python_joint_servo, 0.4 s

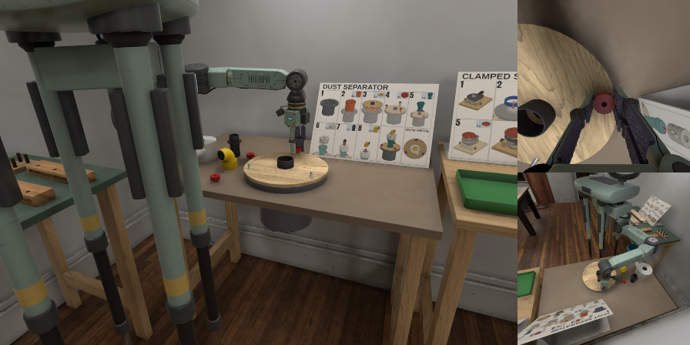R joints 11 98 92 97 83 87 -157, 496 -453 58, 1 1 -100, 75 -66 0, 31. Torso joints 609. Base. Camera -600 -297 437, 92 -1 -40, -3 -100 -5
arm.servo_j([0.192, 1.715, 1.608, 1.694, 1.441, 1.527, -2.734])
arm.gripper.move(0.031)
torso.move(0.609)
base.move(0.000, 0.000, 0.000)

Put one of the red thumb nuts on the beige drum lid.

arm.servo_j([0.174, 1.708, 1.607, 1.708, 1.441, 1.512, -2.727])
arm.gripper.move(0.000)
base.move(0.000, 0.000, -0.002)
